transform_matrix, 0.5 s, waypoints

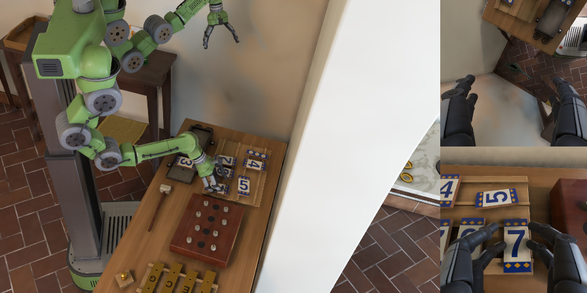R 502 -164 848, 56 -19 -81, -31 -95 0, 49, tips 18 -32 147, 18 32 147, -18 30 147, -18 -21 146. L 547 426 1162, 19 -17 -97, -98 -9 -18, 126, tips 18 74 147, 18 -74 147, -18 -74 147, -18 74 147. Base. Camera 268 -1269 2209, 14 69 -71, 99 -11 8
right matrix: 0.771 -0.311 0.556 0.502 -0.249 -0.951 -0.186 -0.164 0.586 0.005 -0.810 0.848; gripper: 0.049; thumb: 0.018 -0.032 0.147; index: 0.018 0.032 0.147; middle: -0.018 0.030 0.147; ring: -0.018 -0.021 0.146
left matrix: 0.054 -0.981 0.188 0.547 -0.981 -0.087 -0.171 0.426 0.184 -0.176 -0.967 1.162; gripper: 0.126; thumb: 0.018 0.074 0.147; index: 0.018 -0.074 0.147; middle: -0.018 -0.074 0.147; ring: -0.018 0.074 0.147
base: 0.000 0.000 0.000

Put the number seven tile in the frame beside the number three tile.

right matrix: 0.771 -0.311 0.555 0.482 -0.251 -0.950 -0.184 -0.132 0.585 0.003 -0.811 0.876; thumb: 0.018 -0.032 0.146; index: 0.018 0.033 0.147; middle: -0.018 0.010 0.141; ring: -0.018 -0.001 0.138
left matrix: 0.043 -0.982 0.184 0.548 -0.983 -0.074 -0.168 0.427 0.179 -0.174 -0.968 1.162
